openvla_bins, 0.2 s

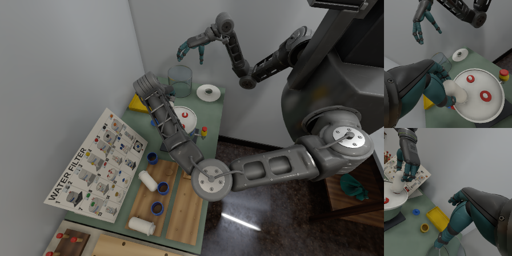R -7 -340 871, -28 58 76, -94 -3 -33, 96, tips 15 -12 123, 21 106 124, 4 106 125, -13 107 122. L -106 -103 779, -3 58 82, -28 78 -56, 42, tips 15 -20 124, 24 -77 125, 7 -77 126, -10 -40 66. Base. Camera 1638, 3 -57 -82

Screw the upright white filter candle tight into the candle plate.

128 128 128 128 128 128 255 128 128 128 128 128 128 128 128 128 128 128 128 128 128 128 127 133 136 107 127 129 128 128 130 128 128 130 128 128 128 128 128 128 128
